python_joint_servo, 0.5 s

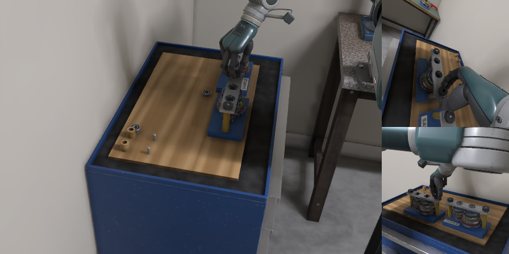R joints 79 81 -94 123 93 -42 -21, 421 -203 124, 1 1 -100, 54 84 2, 26, tips 14 26 124, 23 67 125, 6 67 125, -10 42 57, -22 40 52. Torso joints 862. Base. Camera 334 950 831, 14 -77 -62, -98 -21 3
arm.servo_j([1.376, 1.410, -1.640, 2.146, 1.620, -0.736, -0.365])
arm.gripper.move(0.026)
arm.move_thumb(0.014, 0.026, 0.124)
arm.move_index(0.023, 0.067, 0.125)
arm.move_middle(0.006, 0.067, 0.125)
arm.move_ring(-0.010, 0.042, 0.057)
arm.move_little(-0.022, 0.040, 0.052)
torso.move(0.862)
base.move(0.000, 0.000, 0.000)

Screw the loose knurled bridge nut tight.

arm.servo_j([1.413, 1.163, -1.624, 1.806, 2.136, -1.256, -1.456])
arm.gripper.move(0.028)
arm.move_thumb(0.015, 0.025, 0.124)
arm.move_index(0.024, 0.069, 0.125)
arm.move_middle(0.007, 0.068, 0.125)
arm.move_ring(-0.010, 0.040, 0.064)
arm.move_little(-0.021, 0.040, 0.058)
